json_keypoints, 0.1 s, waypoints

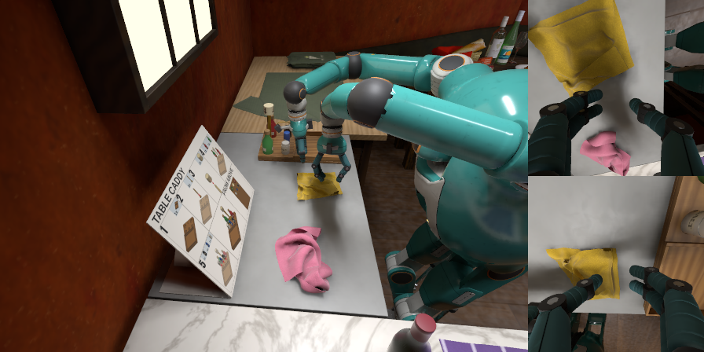R 476 -208 96, -14 2 -99, 7 -100 -3, 36, tips 0 -27 146, 12 26 147, -12 26 147. L 383 -85 95, -5 14 -99, -96 27 9, 36, tips 0 27 146, 12 -26 146, -12 -26 147. Base. Camera 484 718 711, 11 -78 -61, -99 -11 -4
{"right": {"points": [492.8, -210.6, 215.3, 474.0, -180.4, 97.3, 477.8, -236.5, 95.7], "thumb": [0.0, -27.3, 145.7], "index": [11.5, 26.3, 146.6], "middle": [-11.5, 26.0, 147.0]}, "left": {"points": [389.0, -101.2, 213.8, 355.6, -77.3, 97.6, 409.4, -92.5, 92.5], "thumb": [0.0, 27.2, 145.8], "index": [11.5, -25.9, 146.4], "middle": [-11.5, -26.2, 146.5]}, "base": [0.0, 0.0, 0.000]}

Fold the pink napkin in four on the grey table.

{"right": {"points": [493.1, -201.2, 215.2, 470.7, -170.8, 97.9, 479.8, -226.4, 95.3], "thumb": [0.0, -27.4, 145.7], "index": [11.5, 26.4, 146.5], "middle": [-11.5, 26.1, 146.9]}, "left": {"points": [405.1, -66.0, 213.1, 367.8, -51.2, 96.5, 423.9, -53.2, 91.9], "thumb": [0.0, 27.3, 145.8], "index": [11.5, -26.0, 146.4], "middle": [-11.5, -26.3, 146.5]}, "base": [-0.2, 0.2, 0.000]}
